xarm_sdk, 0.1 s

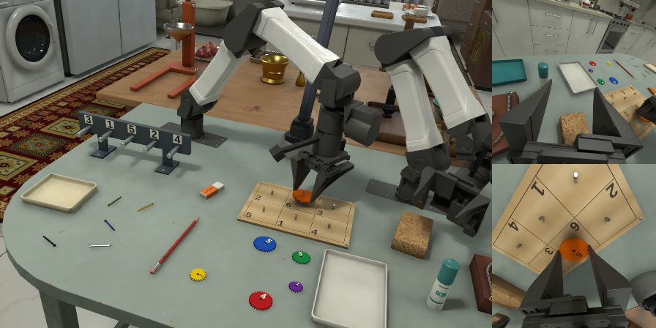R 222 86 33, 0 -2 -100, -43 -90 2, 49. L 280 339 129, 89 -37 -26, -37 -93 4, 75. Camera 993 263 544, -80 -33 -50, -42 90 7
right.set_servo_cartesian([221.6, 85.6, 33.1, 178.9, -0.2, -25.3])
right.set_gripper_position(553)
left.set_servo_cartesian([280.3, 338.8, 128.6, 171.5, -74.7, -13.6])
left.set_gripper_position(850)

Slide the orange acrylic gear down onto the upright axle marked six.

right.set_servo_cartesian([221.1, 85.4, 31.9, 178.7, -0.1, -25.5])
right.set_gripper_position(440)
